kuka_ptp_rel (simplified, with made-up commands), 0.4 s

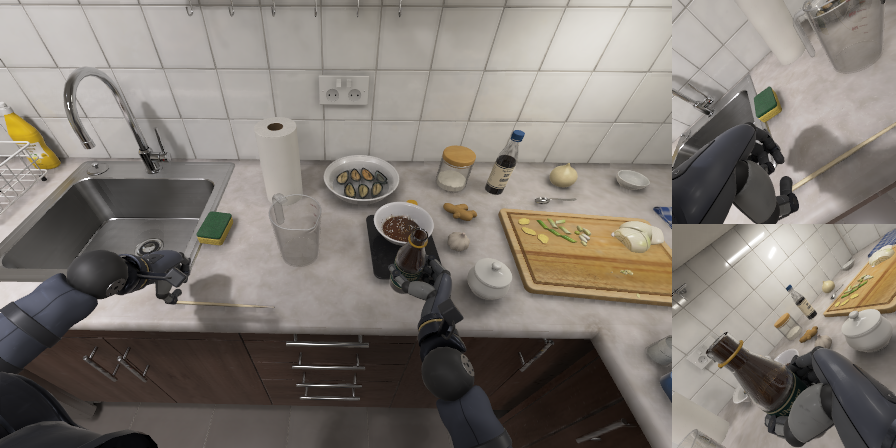R joints 3 9 -36 107 -38 -31 131, 545 18 130, 59 79 -17, 80 -60 -2, 42, tips 17 18 124, 21 73 125, 4 78 126, -13 81 122, -27 84 110. L joints -35 53 24 121 38 -58 32, 387 461 55, 0 0 -100, -97 -26 0, 8, tips 17 -30 106, 18 -64 107, 6 -43 75, -10 -41 66, -21 -39 60. Torso joints 831. Base. Head 18 45. Camera 128 26 635, 67 22 -71, 32 -95 0

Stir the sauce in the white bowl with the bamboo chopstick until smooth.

R: PTP_REL {A1 -2.20, A2 -1.12, A3 0.92, A4 -2.63, A5 -4.41, A6 3.95, A7 3.03}
R: GRIP(27.5)
L: PTP_REL {A1 -0.09, A2 -0.06, A3 0.07, A4 0.12, A5 -0.07, A6 -0.03, A7 0.03}
L: GRIP(8.8)
